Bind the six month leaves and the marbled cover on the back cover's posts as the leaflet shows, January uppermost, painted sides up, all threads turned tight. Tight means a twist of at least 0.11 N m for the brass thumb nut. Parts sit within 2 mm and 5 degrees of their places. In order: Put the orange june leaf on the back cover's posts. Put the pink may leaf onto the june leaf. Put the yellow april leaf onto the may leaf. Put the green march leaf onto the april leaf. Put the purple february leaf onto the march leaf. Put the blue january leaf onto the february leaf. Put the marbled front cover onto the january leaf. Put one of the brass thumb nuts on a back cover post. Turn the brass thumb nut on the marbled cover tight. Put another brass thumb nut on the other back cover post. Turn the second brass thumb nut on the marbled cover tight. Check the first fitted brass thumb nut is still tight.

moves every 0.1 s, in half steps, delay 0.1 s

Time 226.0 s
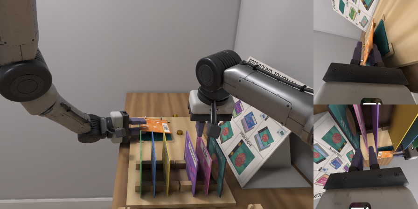C522 R536574398498595532400500492018e587536319 L496597449594507534497599489031e436533381

hold
hold
R500536500 L495500484
R500568500 L490500467
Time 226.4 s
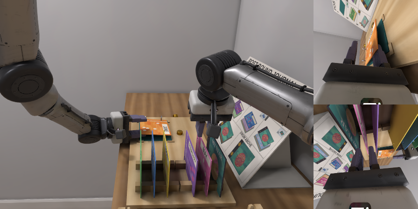C522 R536576398498595532400500493018e587536319 L496597448594507534497599490042e435533380

R499564498 L485500458
R500540500500500500482 L486498460
R501520502 L489498463
R500510500 L489500463
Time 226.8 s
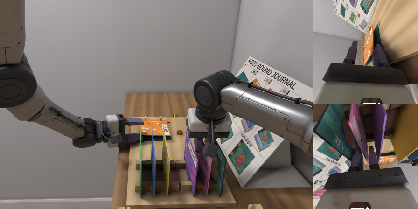C522 R536586398498595531400500493018e588536320 L494597441594507534496599490042e428534372

L493500475
hold
L501498502
hold
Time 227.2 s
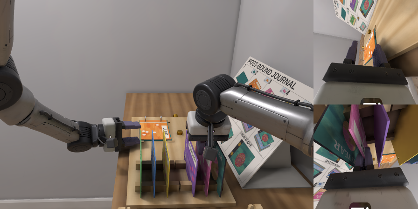C522 R536587398498595531400500492002e588536320 L492596436594507534496599490042e426534370

hold
hold
hold
R500474500 L496488498499500493478
R500448503 L492476496500498484500
